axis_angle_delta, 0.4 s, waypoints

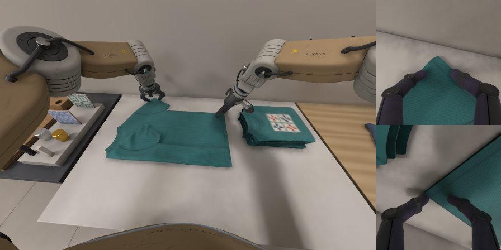R 558 -119 22, 20 24 -95, -72 70 3, 30, tips 0 -24 146, 0 23 147. L 638 233 22, 46 15 -88, 28 -96 -2, 40, tips 0 29 146, 0 -28 147. Base. Head 5 49. Camera 114 7 445, 65 5 -76, 8 -100 0

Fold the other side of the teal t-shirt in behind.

right position: -0.1 0.0 -0.7; rotation: 0.78 0.48 0.40 1.1; thumb: 0.0 0.0 0.0; index: 0.0 0.0 0.0
left position: 0.0 0.0 -0.8; rotation: 0.98 0.20 -0.02 0.5; gripper: 4.0; thumb: 0.0 0.0 0.0; index: 0.0 0.0 0.0
base: 0.0 0.0 0.0
